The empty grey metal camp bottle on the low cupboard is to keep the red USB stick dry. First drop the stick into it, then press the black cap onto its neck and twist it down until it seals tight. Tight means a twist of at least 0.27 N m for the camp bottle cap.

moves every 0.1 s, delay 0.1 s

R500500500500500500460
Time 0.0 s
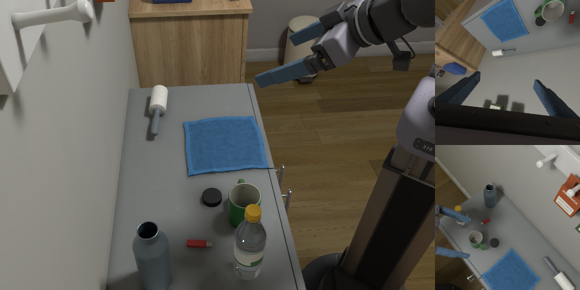C544 R528604421440563549447514416128e632533423

R497505499499499498460
R491514497498498495460
R484525494497498491460
R477535492496497488460
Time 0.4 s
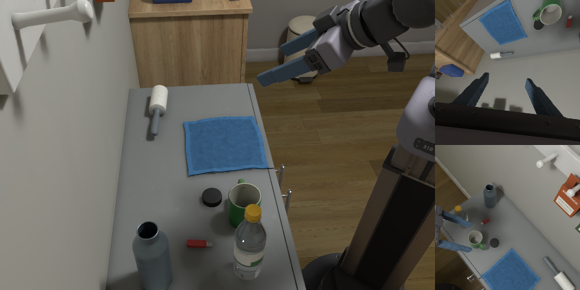C544 R524610420444569546450516415070e627533420

R472541490495495487474
R471544490495495488500
R472545488495495488500
R473545486494494488500
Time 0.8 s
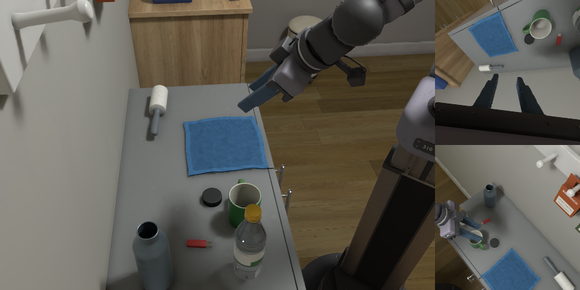C544 R513628415456581538459519411044e608536412

R474545484494494488500
R476545482494494488500
R479546479494494488500
R481545476493494489500
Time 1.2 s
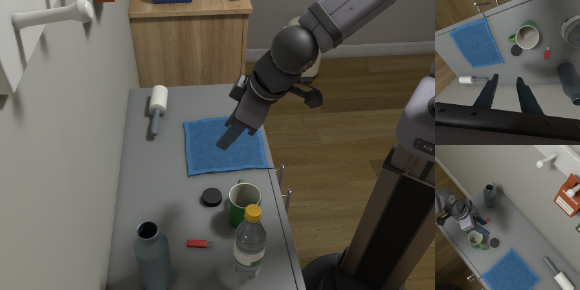C544 R502648407470591527470518406044e587545407

R483544474493494489500
R485544472493494489500
R487544469492494489500
R489544468492494489500
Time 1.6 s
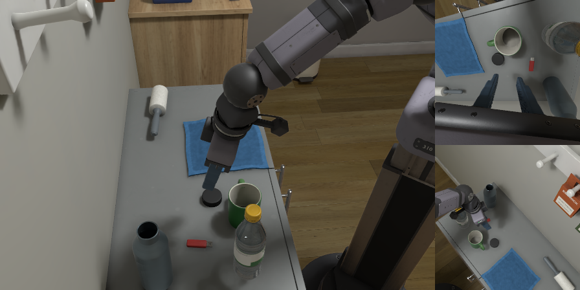C544 R496667395484598515481512403044e571561403

R490543470492494489500
R491541472492494490500
R493535479492494492500
R497526488493495493500
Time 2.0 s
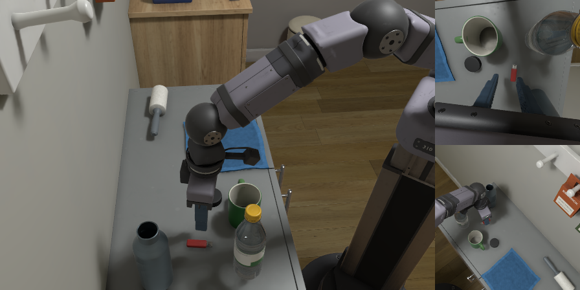C544 R493684384499600504491504401044e560581400

R499515496495497496500
R500506499
hold
R500500500500500500500
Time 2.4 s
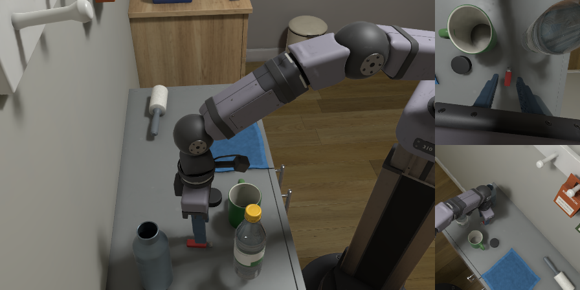C544 R493689382503600500493500400044e558586401

hold
hold
R500501500
R500508499
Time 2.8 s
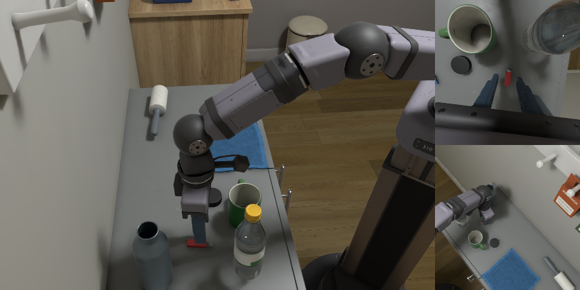C544 R492689382503600500493500400044e557587401

R499516498500499500500
R499522498
R499523498500499500500
R500519499
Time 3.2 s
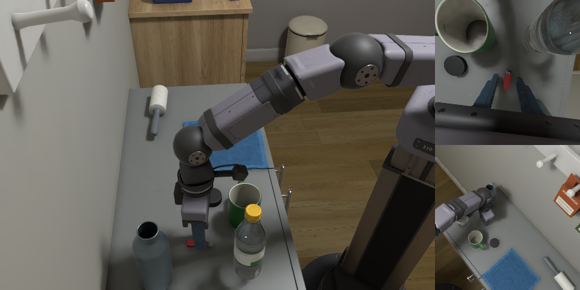C544 R492697382504600500495500400044e556593400

R499514500
R499507500
R500502500
hold
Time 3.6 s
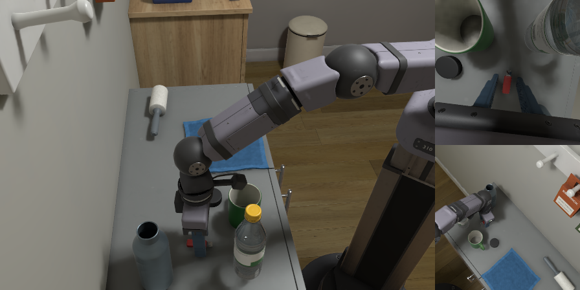C544 R492701382504600500495500400044e556596400

R500500500500500500466
hold
hold
hold
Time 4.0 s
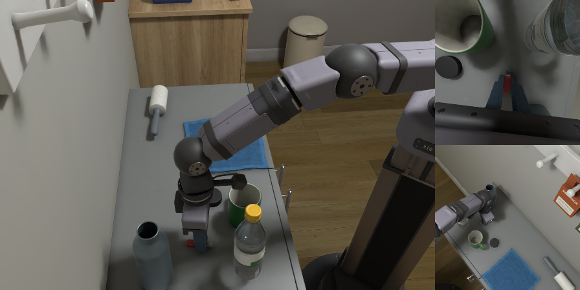C544 R492701382504600500495500400017e556596400

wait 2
R500491500
R500481499500501500500
R498473498496506501500
R497471496491512502500
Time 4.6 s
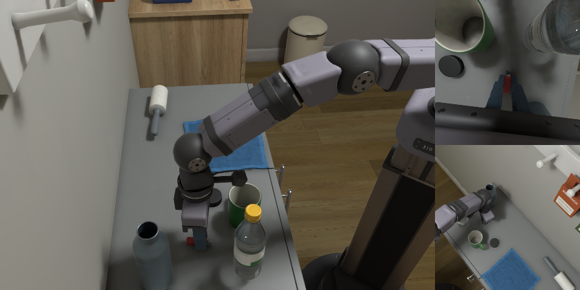C544 R492695381503600499493499400017e556591400

R494469494486517502500
R494469492484521501500
R494469492482523500500
R493468492481523498500
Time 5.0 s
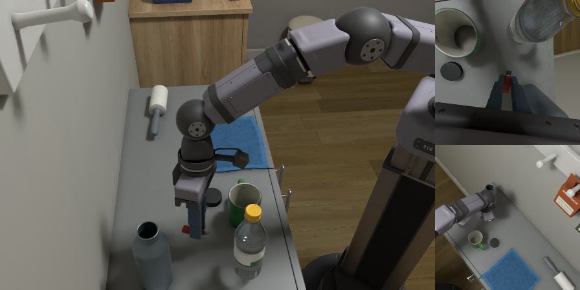C544 R490682378498598478467479408017e559578407

R493468492481522497500
R493468492480521496500
R493468492480520495500
R493467492480519493500
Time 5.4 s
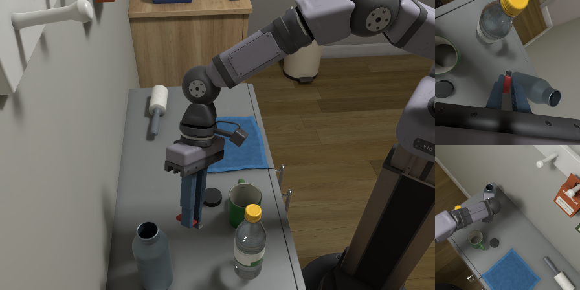C544 R487669375491588453439458433017e561571414

R493467491479519492500
R493467491479518491500
R493467492479517490500
R492467492478516489500
